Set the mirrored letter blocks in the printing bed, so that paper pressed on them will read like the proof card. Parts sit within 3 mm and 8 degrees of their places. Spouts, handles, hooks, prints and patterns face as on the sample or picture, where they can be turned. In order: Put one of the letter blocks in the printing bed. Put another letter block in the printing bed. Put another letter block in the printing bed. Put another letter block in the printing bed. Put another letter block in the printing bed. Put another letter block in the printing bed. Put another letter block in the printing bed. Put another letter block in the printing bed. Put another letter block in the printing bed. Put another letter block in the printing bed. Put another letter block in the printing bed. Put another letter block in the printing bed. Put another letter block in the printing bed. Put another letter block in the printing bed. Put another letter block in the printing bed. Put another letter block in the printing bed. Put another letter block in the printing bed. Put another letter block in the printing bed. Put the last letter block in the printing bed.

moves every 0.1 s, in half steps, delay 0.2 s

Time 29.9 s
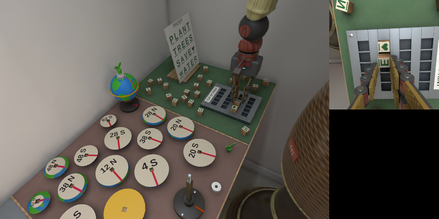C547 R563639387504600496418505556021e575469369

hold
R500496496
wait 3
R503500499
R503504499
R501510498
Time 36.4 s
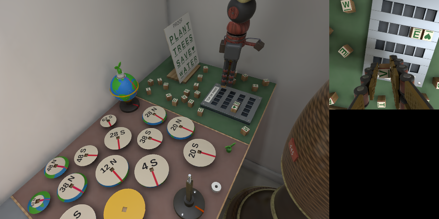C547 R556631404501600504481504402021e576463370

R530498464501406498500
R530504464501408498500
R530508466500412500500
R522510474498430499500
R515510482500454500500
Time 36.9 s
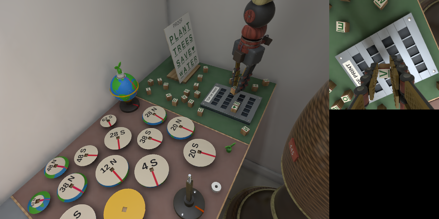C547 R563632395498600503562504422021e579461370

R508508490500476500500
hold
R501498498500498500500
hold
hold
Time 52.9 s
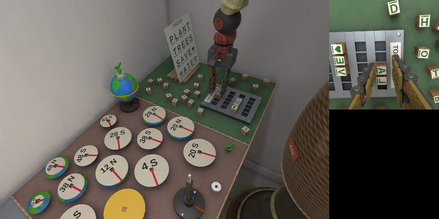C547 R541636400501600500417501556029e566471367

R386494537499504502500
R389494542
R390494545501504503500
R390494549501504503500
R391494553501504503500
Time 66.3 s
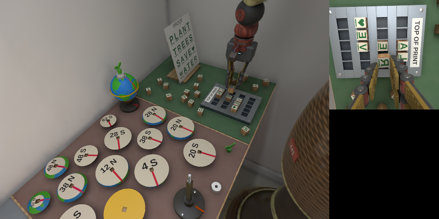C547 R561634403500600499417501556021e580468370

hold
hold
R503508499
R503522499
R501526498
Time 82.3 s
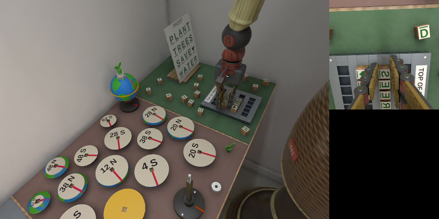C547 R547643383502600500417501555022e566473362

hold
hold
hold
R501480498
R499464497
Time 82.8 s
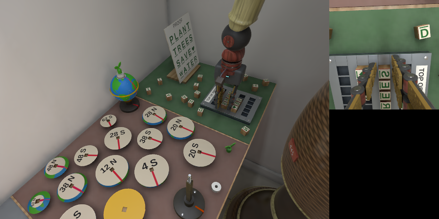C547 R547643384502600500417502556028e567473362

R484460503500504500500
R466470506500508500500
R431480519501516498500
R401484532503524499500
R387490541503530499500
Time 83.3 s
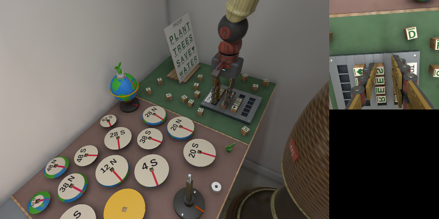C547 R540635386502600500420502561028e565469359

R384492549503532499500
R389494557503532497500
R393494565505530498500
R398496573504530500500
R403496579504532500500
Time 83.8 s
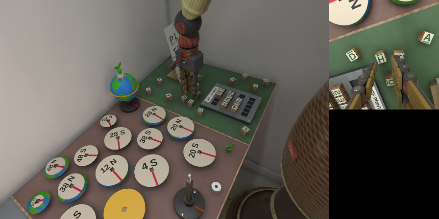C547 R510635400506600502440502580028e552478361

R411498586503532497500
R415498592503530497500
R422502595504530500500
R434504591504528500500
R455506569503520499500
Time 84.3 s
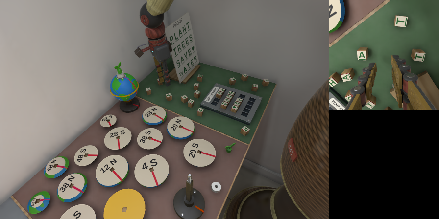C547 R486635424510600502465502594028e541497371

R475506544502512501500
R490502520504506501500
hold
hold
hold
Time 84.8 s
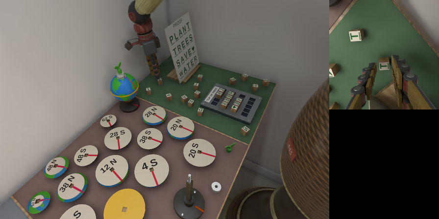C547 R479637435511599502476501597028e538509376

R503514497
R503528499
R503532497
R501522498500498500486
R503514497
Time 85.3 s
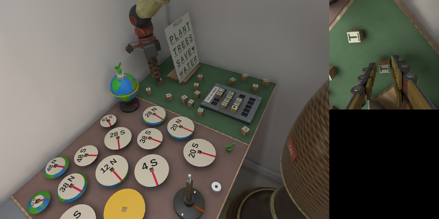C547 R479642435511599502476501597028e537513376

R503506499
hold
hold
hold
hold
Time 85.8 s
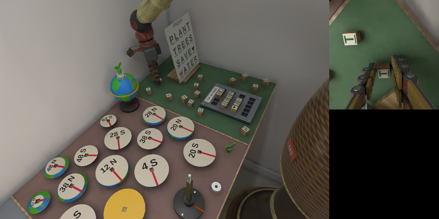C547 R479645435511599502475501597026e537515376

hold
hold
R501496496502500501492
R501492496
R501476496
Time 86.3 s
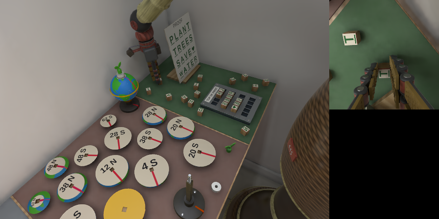C547 R479645435511599502475501597021e537515376

R504456495
R510444489500488500500
R519444477500472500500
R537454458500446500500
R549464441500424500500
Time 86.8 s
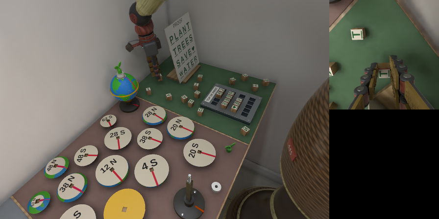C547 R482634432510599504462500592021e539504374

R563478434499408497500
R566488437499400497500
R568496442498398499500
R569498447500398500500
R573496452501398498500
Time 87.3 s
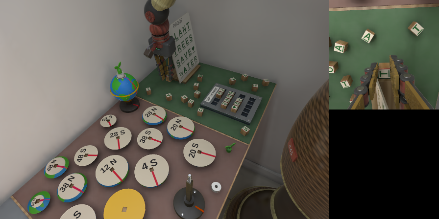C547 R498631416503599510405499531021e547483365

R574496455501398498500
R571496462499402497500
R569496470498408499500e537478503
R566498477498414499500e536484507
R565498481501418498500e535488509
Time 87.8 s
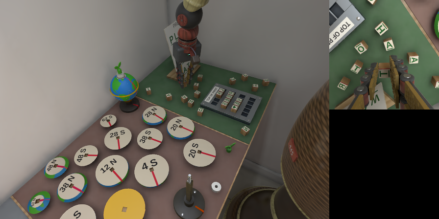C547 R514631407495599509411499454021e558472363

R563496485501418498500e533488508
R565498486501420498500
R565496490500420500500
R569496493500418500500
R573496497501414498500
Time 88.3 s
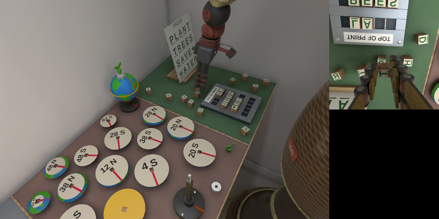C547 R531631404490599503465499406021e569469364

R578498501501408498500
R585500506501402498500
R589502512501400498500
R588504516501402498500
R579510516501414498500
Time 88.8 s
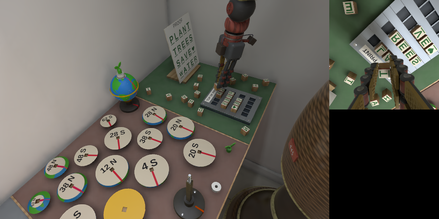C547 R554631405491599493553499415021e582469367

R559512513503438499500
R536512507503462499500
R515506501501480498500
R504500500
hold
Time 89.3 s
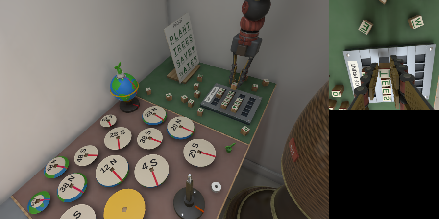C547 R565634408494599491582499443021e588472371

hold
R501508498
R501520498499500502500
R501526498
R501522498
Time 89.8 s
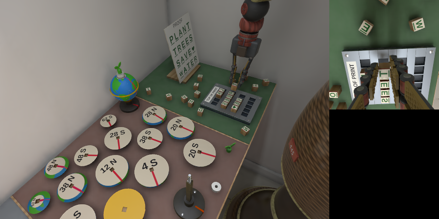C547 R564638408494599490583499444021e588474372

R501518496
R501514496502500501510
R501510496502500501507
R503510497
Re503514499
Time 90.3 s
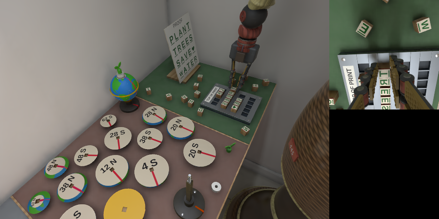C547 R564642408494599491583500444021e587478374

hold
hold
R501496498
hold
hold
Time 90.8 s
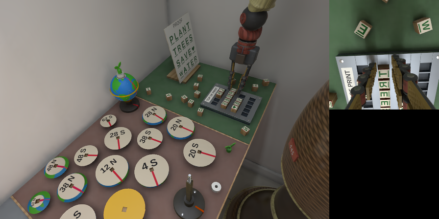C547 R564643408494599490583500444028e587479374

R501480498
R501462498
R491460501500510500500
R479470505500522500500
R454480515503544499500
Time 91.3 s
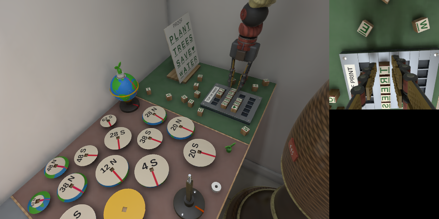C547 R563637408494599491580500440028e588475371

R432486522504564495500
R420490526504578495500
R416494526504584495500
R416496524502586494500
R416498524500584494500
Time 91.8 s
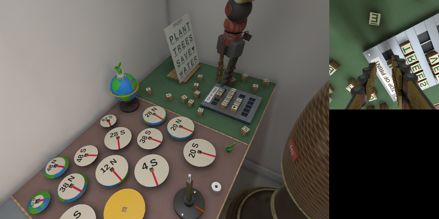C547 R546635414495600497537500407028e578475371

R420500526500582494500
R428502522500576494500
R448506515501556496500
R467506509501536498500
R486502503
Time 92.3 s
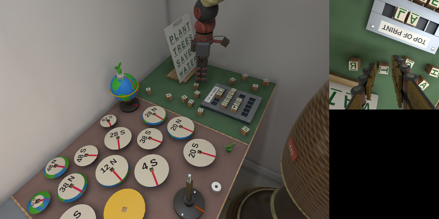C547 R527636421501600499471500404028e564481373

R498498499499506502500
hold
hold
R501512496
R501526496
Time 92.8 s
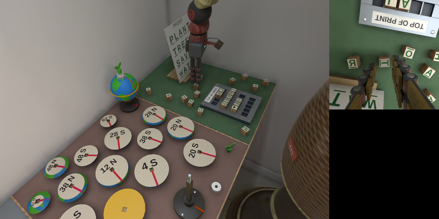C547 R525637421501600499464499407028e563483374

R504532495
R501526498502500501486
R503516497
R501506496
R501498498
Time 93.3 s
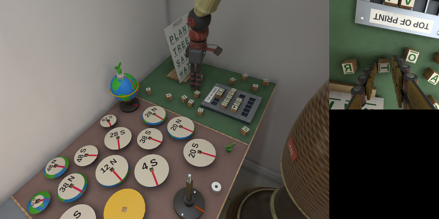C547 R525644421501600499464500407028e562488375

hold
hold
hold
R503496499500500500492
hold
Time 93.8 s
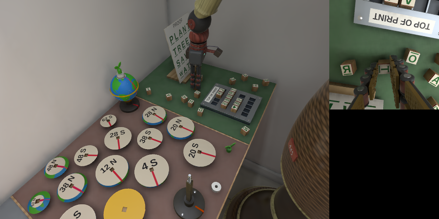C547 R525645421501600500464500407022e562488375

hold
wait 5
R501474496
R502454494500502500500
R510442491500510500500
R527448478500524500500
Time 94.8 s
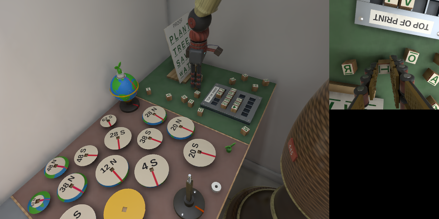C547 R525639421500600500462500407021e563485374

R547456464500548500500
R568466448500570500500
R581480436498584499500
R585488431498590499500
R587496432498592499500
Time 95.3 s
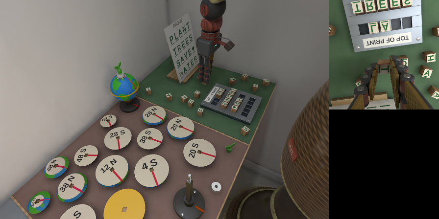C547 R538631411500600500424500435021e571472367

R586498434498592499500
R587500432498592499500
R587500432499592497500
R583504432499588497500
R575506440500580500500
